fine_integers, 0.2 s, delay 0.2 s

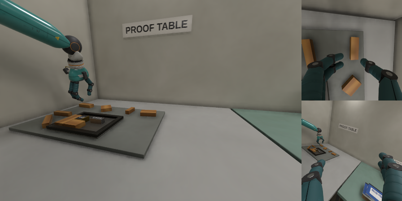R 355 -230 1268, 52 85 -7, 82 -47 33, 126, tips 0 -75 146, 12 74 147, -12 74 147. L 326 716 984, 16 31 -94, 88 39 28, 40, tips 0 30 145, 12 -28 146, -12 -27 146. Base. Head 46 13. Camera 173 67 1095, 68 70 -23, 72 -70 0
35510,-23047,126787,-15715,-12624,-17638,12610,0,-7489,14559,1151,7362,14675,-1152,7362,14674,32650,71647,98428,-16261,-26024,-5453,4043,0,2989,14525,1152,-2779,14618,-1151,-2748,14624,0,0,0,8013,2340

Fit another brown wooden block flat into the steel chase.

35508,-23061,126783,-15711,-12622,-17638,12610,0,-7487,14560,1152,7360,14675,-1151,7360,14675,33315,72608,98457,-16211,-25974,-5722,4262,0,3031,14566,1151,-2896,14651,-1151,-2955,14647,14,7,-1,8007,2337
